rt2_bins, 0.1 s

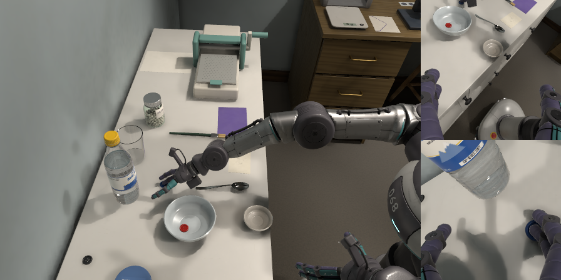R 601 -127 34, 80 19 -56, -7 -91 -40, 70, tips 0 -41 96, 8 41 97, -8 40 97. L 274 110 211, 38 -67 -63, -80 -58 13, 83, tips 0 50 96, 8 -49 97, -8 -49 97. Camera 444 376 726, 4 -70 -71, -100 -7 1

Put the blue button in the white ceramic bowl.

0 125 126 128 128 128 126 36 128 128 128 128 128 128 128 128 128 128 128 128 128 128 128 0 128 128 128 128 128 128 128 128 128
